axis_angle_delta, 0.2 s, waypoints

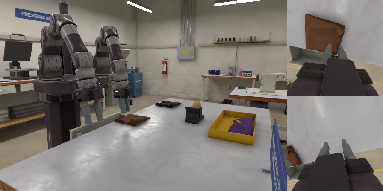R 563 -318 964, 20 0 -98, 0 -100 -1, 44. L 490 -54 931, 9 8 -99, 14 -99 -6, 24. Base. Camera 1143 -802 1195, -57 80 -19, 81 58 0

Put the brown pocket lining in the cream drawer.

right position: 0.0 0.0 0.0
left position: -0.1 3.5 0.5; rotation: -0.65 -0.38 0.66 3.8
base: 0.0 0.0 0.0
